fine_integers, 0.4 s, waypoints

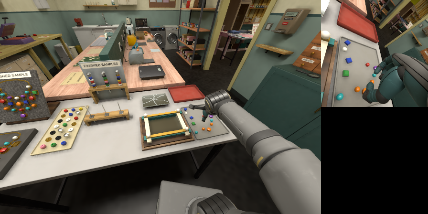R 440 -1 113, 0 0 -100, 94 -33 0, 14, tips 14 20 90, 14 58 92, 5 36 62. Base. Head 8 42. Camera 38 170 528, 73 10 -68, 14 -99 0
43997,-110,11316,-25612,-18133,22,1390,1426,2048,9045,1423,5780,9184,544,3617,6184,0,0,0,1400,7314

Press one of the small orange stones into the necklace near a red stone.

44577,-2877,2619,-25725,-18036,-21,1386,1490,2035,9046,1421,5786,9179,546,3668,6122,-7,-22,-3,1396,7314
